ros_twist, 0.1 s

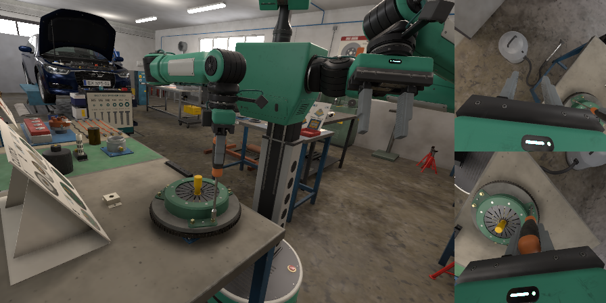R 550 146 250, 0 0 -100, 66 76 0, 29. L 502 456 384, 43 21 -88, 42 -91 0, 45. Base. Camera 948 489 445, -74 -59 -33, -64 76 9

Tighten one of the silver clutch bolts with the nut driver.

right_twist: {linear: {x: 0.008, y: 0.007, z: -0.004}, angular: {x: 0.00, y: 0.00, z: 1.96}}
right_gripper: {position: 0.000}
left_twist: {linear: {x: 0.000, y: 0.000, z: 0.000}, angular: {x: 0.00, y: 0.00, z: 0.00}}
left_gripper: {position: 0.045}
cmd_vel: {linear: {x: 0.000, y: 0.000}, angular: {z: 0.00}}
